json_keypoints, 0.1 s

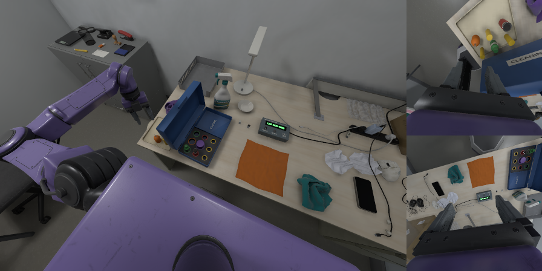R 428 -264 629, 0 0 -100, 0 100 0, 94. L 331 435 215, -17 -20 -96, 76 -65 0, 53. Base. Head 25 62. Camera 109 27 750, 43 20 -88, 42 -91 0
{"right": {"points": [428.3, -264.4, 748.5, 428.3, -321.2, 628.4, 428.3, -207.2, 628.6]}, "left": {"points": [351.8, 459.2, 331.1, 358.8, 411.6, 215.3, 303.3, 458.8, 215.5]}, "base": [0.0, 0.0, 0.000], "head": [0.435, 1.082]}

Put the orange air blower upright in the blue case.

{"right": {"points": [428.2, -264.3, 748.4, 428.3, -321.1, 628.4, 428.2, -207.1, 628.5]}, "left": {"points": [343.8, 455.6, 267.2, 351.8, 408.6, 151.2, 295.8, 455.2, 151.3]}}
